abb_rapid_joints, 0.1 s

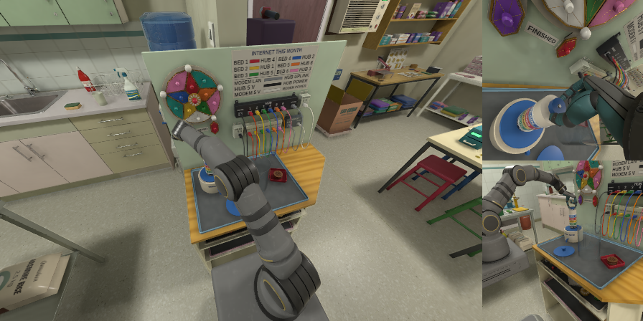R joints -19 44 2 58 -40 67 81, 629 107 260, 2 -1 -100, 67 -74 2, 17, tips 12 19 104, 13 61 105, 6 37 54. Torso joints 570. Base. Head -18 44. Camera 18 134 766, 68 -22 -69, -31 -95 0
MoveAbsJ [-19.1,43.7,2.0,58.3,-40.0,66.9,81.0], vmax, fine, tool0;
g_MoveTo 17.3;
Set_thumb [12.1,19.2,104.4];
Set_index [12.5,61.0,105.1];
Set_middle [5.7,37.1,53.7];
Set_torso [569.9];
Set_base [0.0,0.0,0.0];
Set_head [-18.0,44.0];

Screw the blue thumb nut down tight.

MoveAbsJ [-15.4,38.6,4.8,67.0,-39.9,56.4,70.6], vmax, fine, tool0;
g_MoveTo 19.3;
Set_thumb [13.7,16.8,104.3];
Set_index [12.5,62.0,105.1];
Set_middle [5.8,36.6,54.3];
Set_base [-0.1,0.2,0.0];
Set_head [-17.9,44.0];
